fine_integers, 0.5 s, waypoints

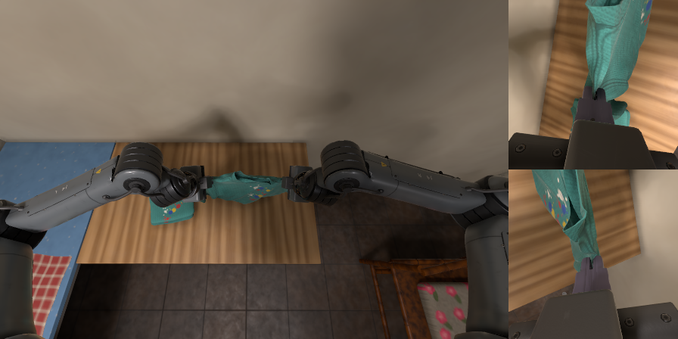R 444 -108 331, 41 17 -90, 91 -8 40, 3. L 446 149 331, 42 -17 -89, -91 -8 -41, 4. Base. Head 0 66. Camera 220 0 925, 41 0 -91, 0 -100 0
44398,-10822,33091,20991,20095,6283,253,44555,14937,33089,-20901,20086,-6370,353,0,0,0,-3,11501

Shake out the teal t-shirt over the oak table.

48940,-11047,41202,21315,20286,6325,0,49130,14666,41250,-21202,20381,-6385,0,-18,-5,-2,-11,11501
